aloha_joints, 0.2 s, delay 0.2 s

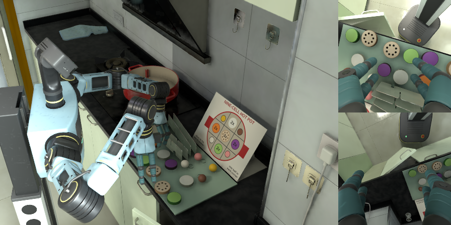R joints 148 74 -110 121 -57 112 141, 329 -293 338, 0 0 -100, 0 100 0, 112, tips 19 -66 131, 19 66 131, -19 66 131, -19 -66 131. L joints 70 36 -65 106 92 -95 14, 418 61 147, -15 -27 -95, -60 79 -13, 66, tips 19 41 131, 19 -41 131, -19 -41 131, -19 41 131. Torso joints 685. Base. Camera 223 -1233 1213, 16 80 -58, 98 -20 0
[1.214, 0.627, -1.138, 1.848, 1.599, -1.656, 0.237, 0.59, 0.019, 0.041, 0.131, 0.019, -0.041, 0.131, -0.019, -0.041, 0.131, -0.019, 0.041, 0.131, 2.581, 1.286, -1.926, 2.115, -1.001, 1.949, 2.461, 1.00, 0.019, -0.066, 0.131, 0.019, 0.066, 0.131, -0.019, 0.066, 0.131, -0.019, -0.066, 0.131, 0.685, 0.000, 0.000, 0.000]

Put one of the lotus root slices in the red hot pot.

[1.502, 0.387, -1.482, 1.791, 1.546, -1.620, -0.239, 0.60, 0.019, 0.041, 0.131, 0.019, -0.041, 0.131, -0.019, -0.041, 0.131, -0.019, 0.042, 0.131, 2.581, 1.287, -1.926, 2.115, -1.000, 1.948, 2.460, 1.00, 0.019, -0.066, 0.131, 0.019, 0.066, 0.131, -0.019, 0.066, 0.131, -0.019, -0.066, 0.131, 0.685, 0.000, 0.000, 0.000]
